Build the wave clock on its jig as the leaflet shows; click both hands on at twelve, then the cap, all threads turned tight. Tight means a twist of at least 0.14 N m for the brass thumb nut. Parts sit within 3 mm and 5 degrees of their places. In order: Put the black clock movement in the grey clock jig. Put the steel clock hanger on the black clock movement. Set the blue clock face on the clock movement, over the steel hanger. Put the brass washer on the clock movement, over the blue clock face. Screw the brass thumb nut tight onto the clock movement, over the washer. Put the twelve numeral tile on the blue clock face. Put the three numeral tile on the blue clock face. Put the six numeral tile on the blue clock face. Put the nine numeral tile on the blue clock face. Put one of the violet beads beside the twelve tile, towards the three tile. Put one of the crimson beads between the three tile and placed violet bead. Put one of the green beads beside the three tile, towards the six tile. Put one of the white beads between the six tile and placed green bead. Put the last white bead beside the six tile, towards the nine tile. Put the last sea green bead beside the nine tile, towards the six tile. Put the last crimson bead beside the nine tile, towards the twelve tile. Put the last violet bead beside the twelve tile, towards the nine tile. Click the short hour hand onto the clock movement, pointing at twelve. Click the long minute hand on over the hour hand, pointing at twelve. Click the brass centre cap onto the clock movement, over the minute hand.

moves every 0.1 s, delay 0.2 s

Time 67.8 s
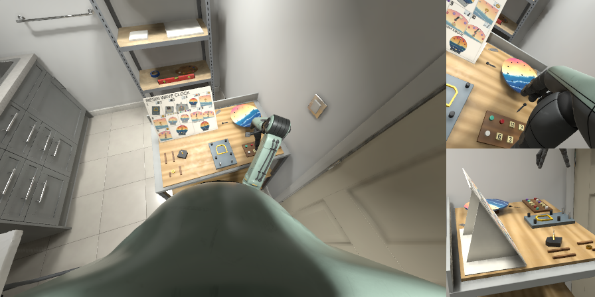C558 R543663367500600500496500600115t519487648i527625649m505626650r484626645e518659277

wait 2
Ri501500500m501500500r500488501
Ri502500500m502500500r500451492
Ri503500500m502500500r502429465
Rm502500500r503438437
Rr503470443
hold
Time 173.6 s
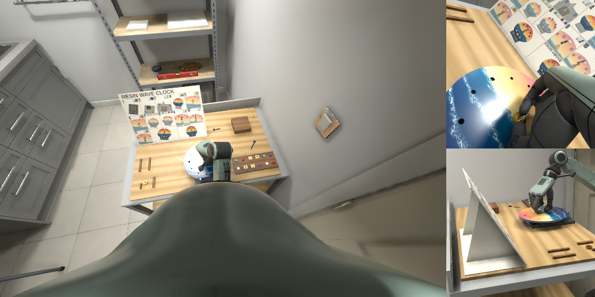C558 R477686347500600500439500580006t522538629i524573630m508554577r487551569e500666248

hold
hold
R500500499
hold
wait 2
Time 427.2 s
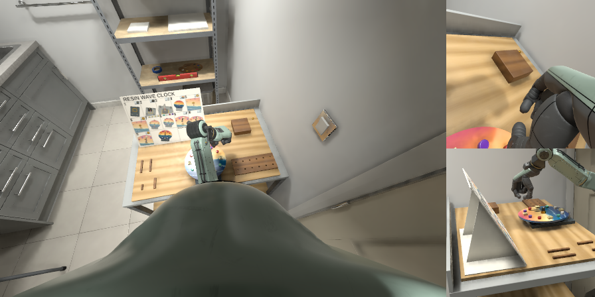C558 R497677367500600500579500562008t522536629i524576631m508552589r487549580e493662272

Re500504503
R500501499
hold
hold
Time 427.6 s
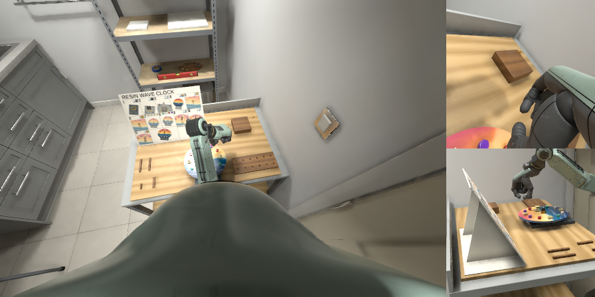C558 R497673368500600500579500562008t522536629i524576631m508552589r487549580e493661274

R500501500
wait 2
R509500510500498501500
R518501521500495501500
R526501531500492500500
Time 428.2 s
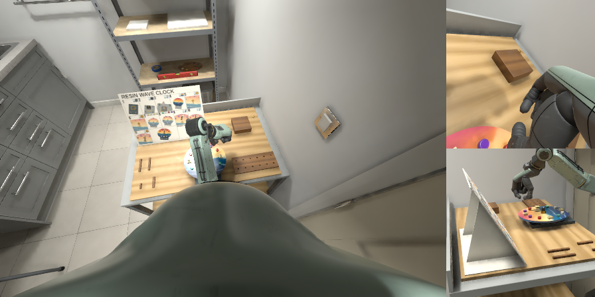C558 R497673367500600500579500562008t522536629i524576631m508552589r487549580e493661274

R531500537500491500500
R534500539500490500500
R534500539501490500500
R534500539501490500500
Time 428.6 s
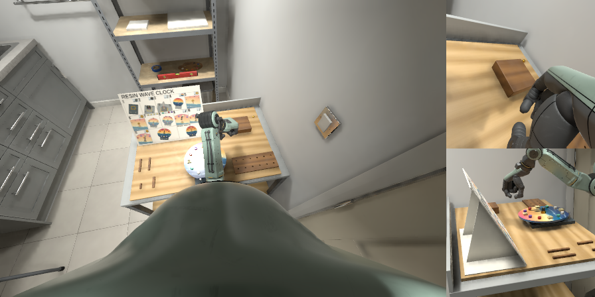C558 R507674380499600499572501570008t522536629i524576631m508552589r487549580e496659282

R534500540501490499500
R535499540502489499500
R534499540502489500500
R534500540501490500500
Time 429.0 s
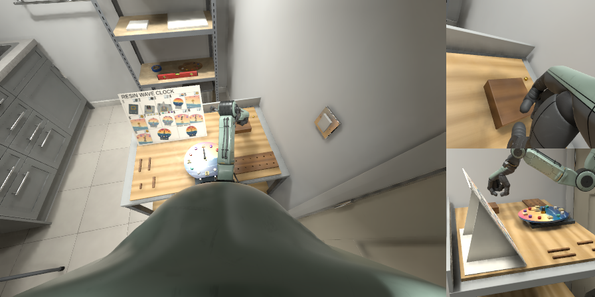C558 R521674395499600498562502579008t522536629i524576631m508552589r487549580e503653294

R534501539501490500500
R532505538502490500500
R530510536502491500500
R526513530502493499500
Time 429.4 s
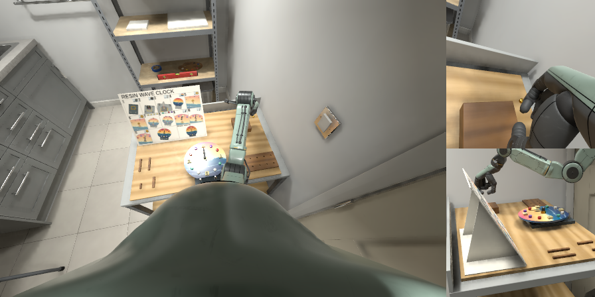C558 R538674415499600498546502589008t522536629i524576631m508552589r487549580e513643307

R522514524502494499500
R518515522501494500500
R514519517501496500500
R509524511502497500500
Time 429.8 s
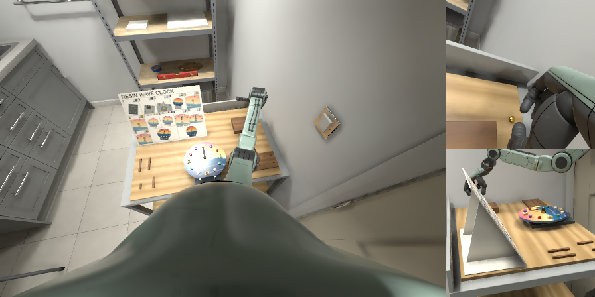C558 R550680428500600499535501594008t522536629i524576631m508552589r487549580e520633317

R504519506
R501507502
hold
hold
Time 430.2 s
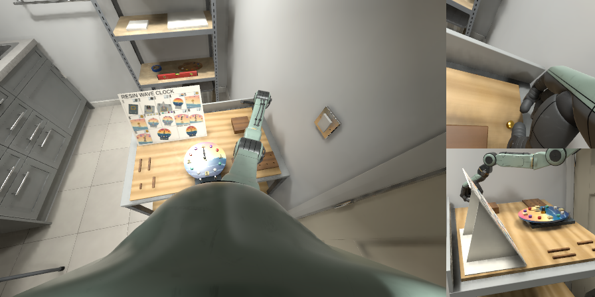C558 R554688434499600499531501595008t522536629i524576631m508552589r487549580e524625322

R499508500500500499500
R498516500t500501500
R498517499
R500513500
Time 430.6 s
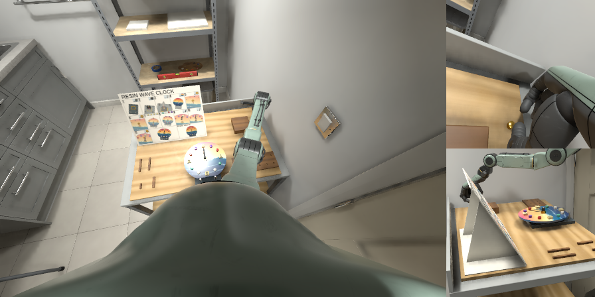C558 R554690434500600500531500595008t522536629i524576631m508552589r487549580e524625322

R500507500
hold
hold
Rt500502500i501496500
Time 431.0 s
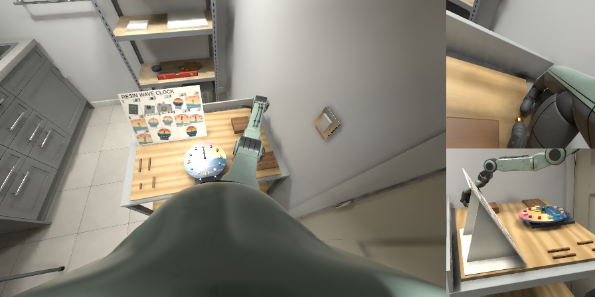C558 R554696434500600500531500595008t522537629i524576631m508552589r487549580e524625322

Rt500504500i501495500
Ri501495500
Ri500495500
Rt500502500i500495500
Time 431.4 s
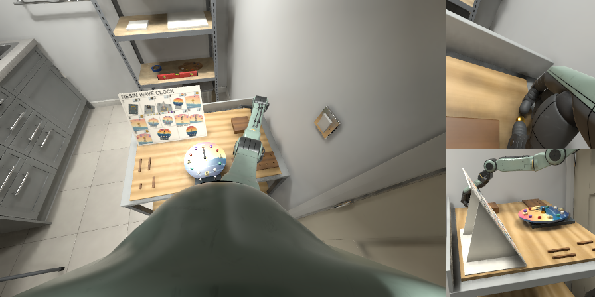C558 R554696434500600500531500595003t522539629i524572631m508552589r487549580e524625322

Rt500502500i500495500
Rt500503500i501495500
Rt500502498i501497498m500500499r500500499
Rm500500497r500500497
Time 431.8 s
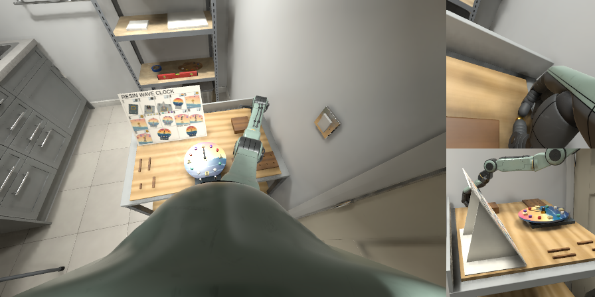C558 R554696434500600500531500595000t523541629i524568632m508552589r487549580e524625322

Rt500505498i500495497r500500496
Rm500500497
Rt501506498i501494498m500500497r500500497
Ri501493497m500500496r500500497
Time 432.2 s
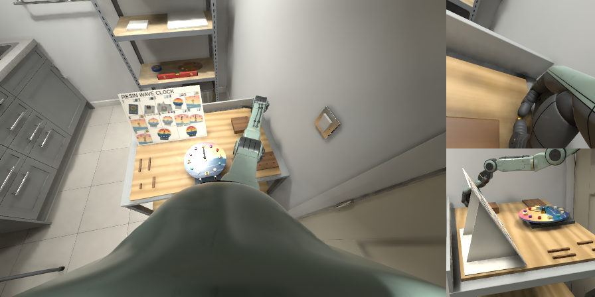C558 R554696434500600500531500595000t522541629i524568631m508552587r487549577e524625322

Ri501494497m500500496r500500497
Rm500500496r500500497
R500496500m500500496r500501497
R500489500m500500496r500501497
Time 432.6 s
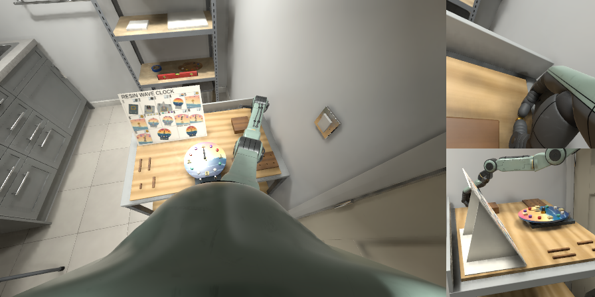C558 R554695434500600500531500595000t522542629i524567632m508552582r487549573e524625322

R500477500
R500465500m500501498r500501498
R497458497m500501498r500501498
R492459491t501507497i501493496
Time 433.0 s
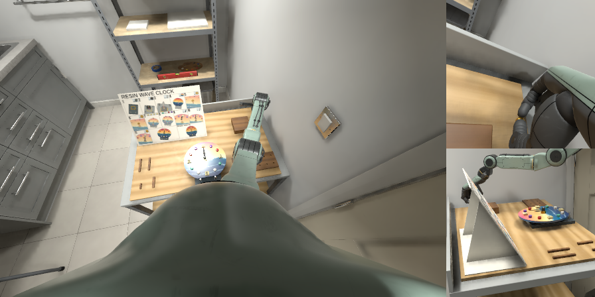C558 R554688434500600500531500595000t522542629i524567632m508552578r487550570e524626321

R487466484t502508496i502492495m500501499r500501498
R479480476t502509496i502491495
R473494470t502510495i502490494
R469500466t502511495i502489494
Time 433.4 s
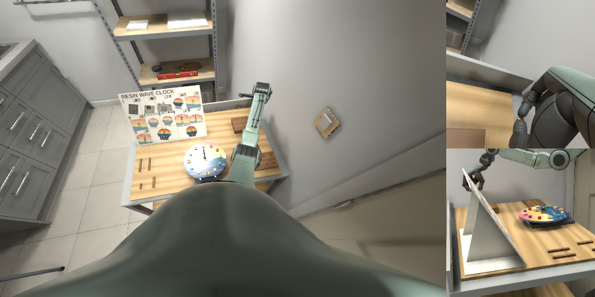C558 R550672429500600501531499595000t522542629i525567631m508554576r487551568e522631318

R466500462
R464501460
R465501459
R464501460
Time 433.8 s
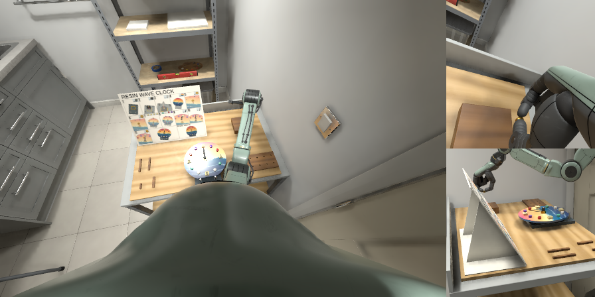C558 R536671413501600501531499595000t522542629i525567632m508554576r487551567e514644306

R464502460
R464502460
R464501459
R464501459
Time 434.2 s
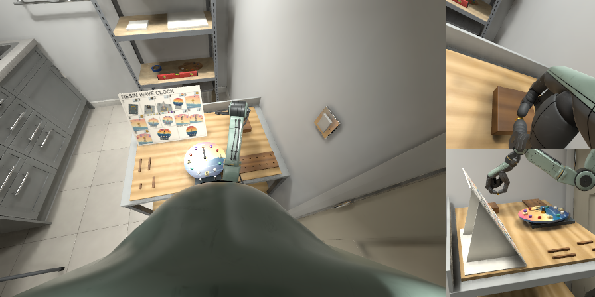C558 R520671395501600501531499595000t522542629i525567632m508554576r487551567e507654291

R465501460
R464501460
R464501460
R464501460
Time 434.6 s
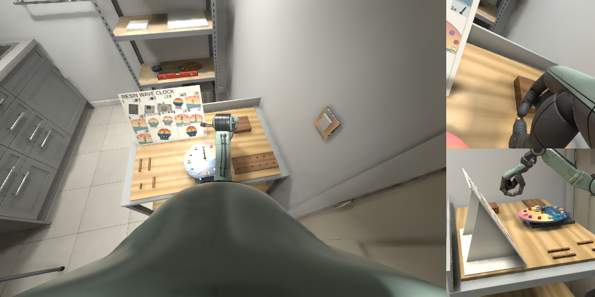C558 R505671377501600501531499595000t522542629i525567632m508554576r487551567e500661276

R464501460
R465501460
R465502460
R471505467
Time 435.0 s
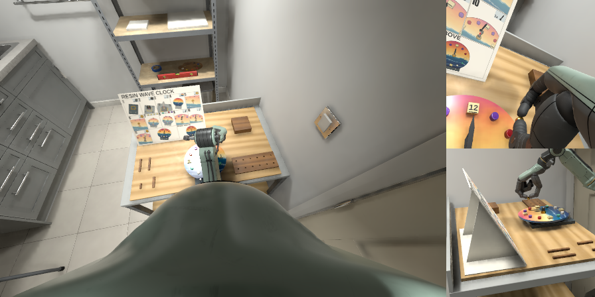C558 R489671359501600501531499595000t522542629i525567632m508554576r487551567e497665262

R479510477
R488510488
hold
Rt502509496i501491495m500500499
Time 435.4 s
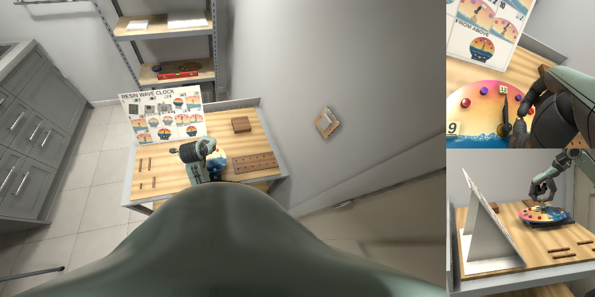C558 R478674346501600500531499595000t522542629i525567632m508554576r487551567e497666251

Rt501506497i500494496r500501500
Ri500495497
R499504500t502506498
R498508500m500500501
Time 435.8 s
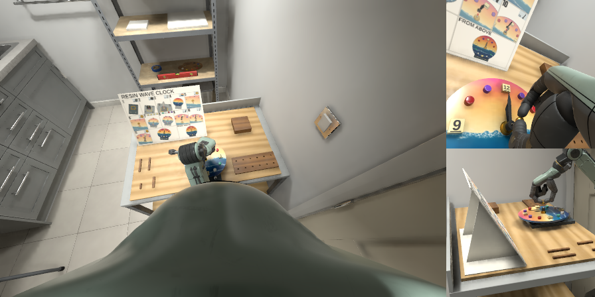C558 R477674346500600500531500595000t522541629i524567632m508554575r487552567e498666250

R499509500
R499508500
R499505500
hold
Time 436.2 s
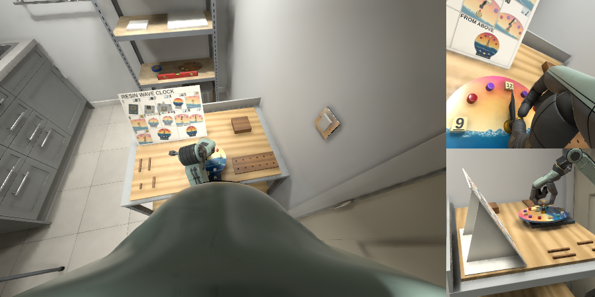C558 R477677346500600500531500595000t523541630i524567632m508554576r487552567e498666249

R500500500i501494497
Rt500506497
hold
Rt501508496i502492496r500499501
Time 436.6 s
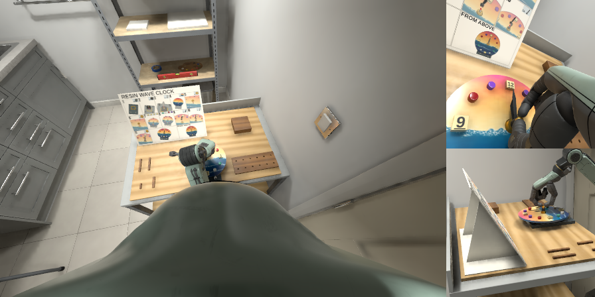C558 R477678346500600500531500595000t523542630i524567632m508554576r487552567e498666248

R500501500t501510495i502491494
R500503500i502490494
R500506500t502511495i502489494
R500508500t502513494i502487493
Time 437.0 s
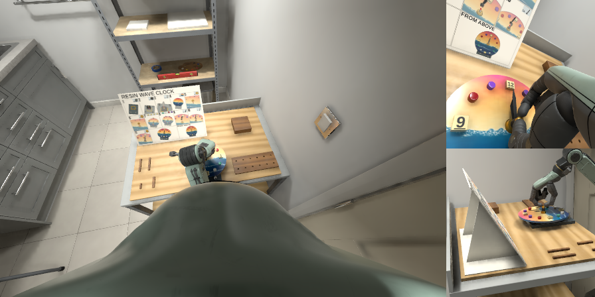C558 R477678346500600500531500595000t523542629i525567631m508554576r487551568e498666248

R500511500t502515493i502486492
R500514500t503517492i503484491
R500517500t502519491i504482490r500501499
R500517500t503520491i504481490
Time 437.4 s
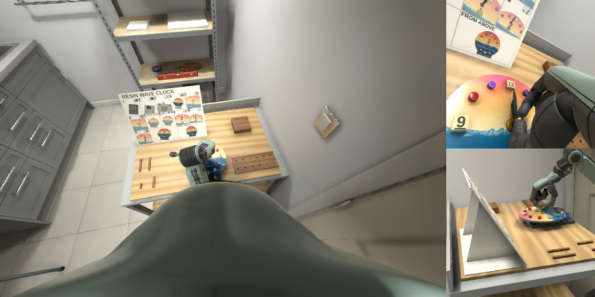C558 R477679347500600501531499595000t522541628i524567631m508554576r487551568e498666248

hold
R500513500
R500507500
R500501499
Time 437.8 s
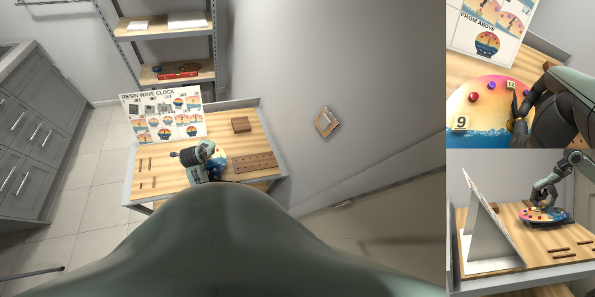C558 R477679347500600501531499595000t521541628i525567630m508554576r487552567e499666248

R500496499
R500495499
Rt503518490i504483488m500500499
Rt503519489i504482487
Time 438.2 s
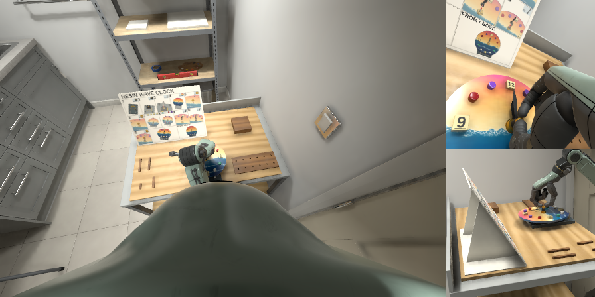C558 R477678346500600500531500595000t521542630i524567632m508554576r487552567e498666248

Rt503520488
Ri504481487
hold
Rt503518490i504483488
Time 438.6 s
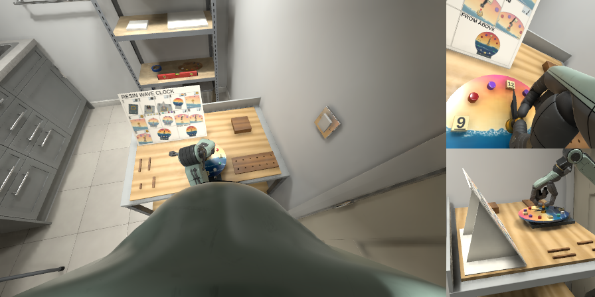C558 R477678346500600500531500595000t522542630i525567632m508554575r487552567e498666248

R500500500t501508496i501492495
R500503500t501500500i501500500
R500503500t500499500i500501500
hold
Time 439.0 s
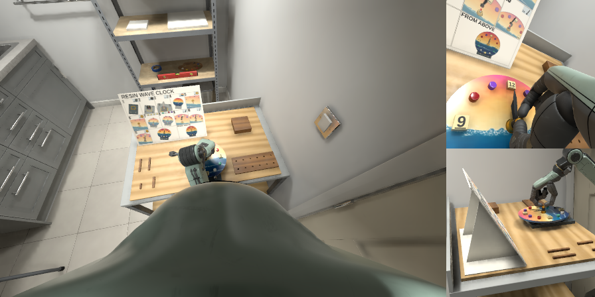C558 R477678346500600500531500595000t521542630i524567632m508554575r487552567e498666248

Rt500498500i500502500
R500501500t500497500i500503500
R500495500t500493500i499507500m500499502r500499502
R500486500t501492500i499509499m500499507r500498506
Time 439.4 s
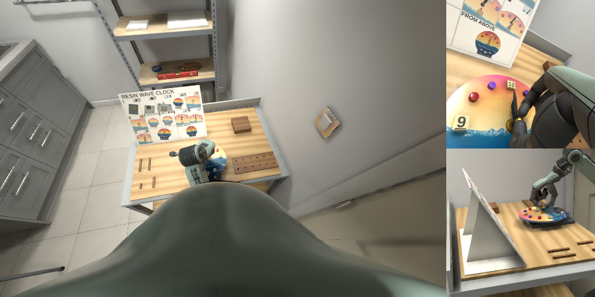C558 R477679346500600500531500595001t521540630i525568632m508554575r487552567e498666248

R500477499502500500500t501491500i499510499
R500471499504500499500t501491500i499510499m500500507r500499506
R500467499506500498500t500490500i499510499m500500507r500499506
R500466498508500497500t499492501i498508499m500500507r500499506
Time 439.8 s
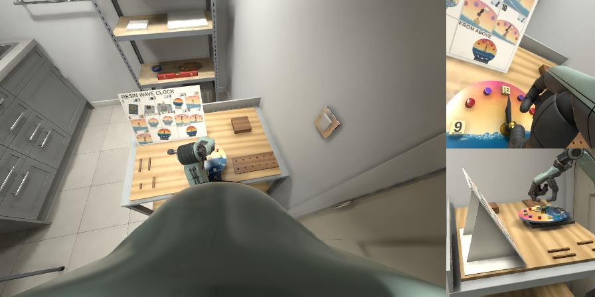C558 R477671346500600502531498595015t522531630i524579631m508553582r487550572e497666250

R500470498508500497500t500496499i499505499r500499504
R499475499507500498500t500500499r500499502
R499485500504500498500
R500495500
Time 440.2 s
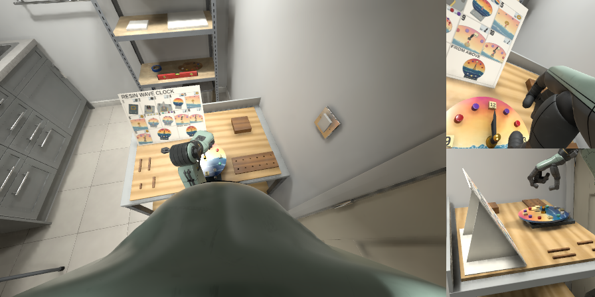C558 R477657346504599514530485594028t522523629i522588630m508553589r487549579e496666253

R501499500500500500500
R500500500
hold
hold
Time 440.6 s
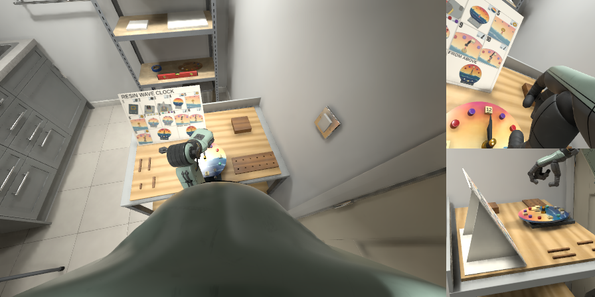C558 R477654346505599516530483594027t522524629i522588630m508553589r487548579e495666254

hold
hold
hold
hold
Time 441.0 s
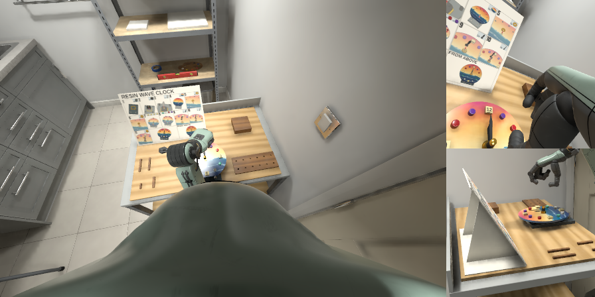C558 R477654346505599516530483594027t522524629i522588630m508553589r487548579e495666254

hold
hold
hold
hold
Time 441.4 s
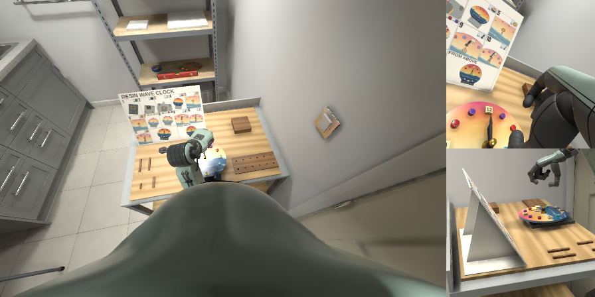C558 R477654346505599516530483594027t522524629i522588630m508553589r487548579e495666254

done
